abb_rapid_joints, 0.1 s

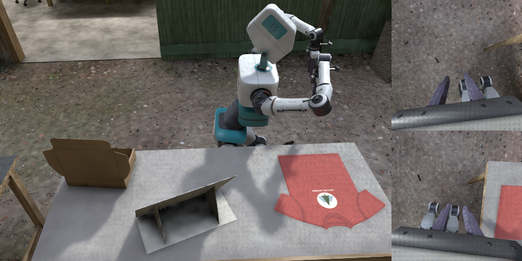R joints 118 35 -83 110 -63 103 80, 363 -119 981, 5 0 -100, 0 -100 0, 39. L joints 145 39 -119 108 -54 86 57, 402 181 981, 9 0 -100, 0 -100 0, 45. Torso joints 210. Base. Camera -204 -1587 2045, -6 74 -66, 100 6 -2
T_ROB_R: MoveAbsJ [118.2,34.8,-82.5,110.1,-62.6,102.6,79.9], vmax, fine, tool0;
T_ROB_R: g_MoveTo 38.8;
T_ROB_L: MoveAbsJ [144.6,39.4,-118.6,108.0,-53.7,85.8,57.4], vmax, fine, tool0;
T_ROB_L: g_MoveTo 45.0;
Set_torso [210.3];
Set_base [0.0,0.0,0.0];

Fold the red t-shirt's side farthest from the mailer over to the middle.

T_ROB_R: MoveAbsJ [118.2,34.9,-82.5,110.2,-62.6,102.6,79.9], vmax, fine, tool0;
T_ROB_L: MoveAbsJ [144.7,39.3,-118.6,108.0,-53.7,85.8,57.4], vmax, fine, tool0;
Set_base [47.9,0.1,0.1];
